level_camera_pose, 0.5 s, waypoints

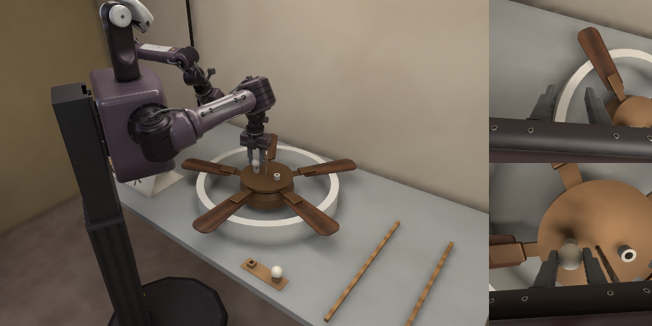R 13 789 1274, 0 100 0, 92 0 -38, 34. L -123 659 1480, 43 84 33, 79 -17 -60, 41. Base. Camera 944, -2 53 85, 100 4 0
R503697568500600500592500462034 L469665620543584533579483440041 B500500500

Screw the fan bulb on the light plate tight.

R503698568500600500509500400030
